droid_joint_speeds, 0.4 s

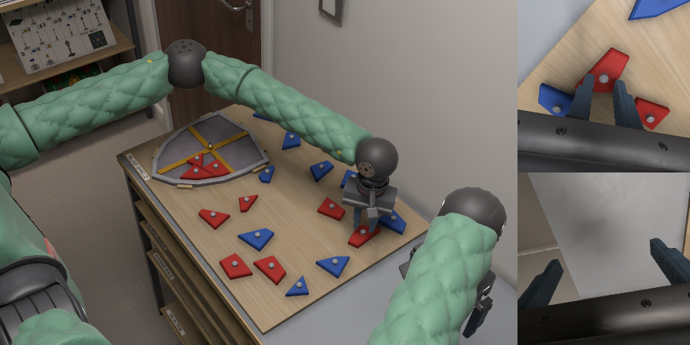R joints -7 115 14 108 114 -87 22, 622 -582 272, 0 0 -100, 0 100 0, 110. L joints 96 0 -97 75 -83 84 -72, 785 -269 59, 0 0 -100, -55 84 0, 25. Torso joints 517. Base. Camera 83 -834 1084, 42 58 -70, 81 -59 -1

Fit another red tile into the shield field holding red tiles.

[0.00, 0.00, 0.00, 0.00, 0.00, 0.00, 0.00, 0.00, -0.04, 0.00, -0.03, 0.00, -0.03, -0.03, 0.00, 1.00, 0.000, 0.000, 0.000, 0.000]
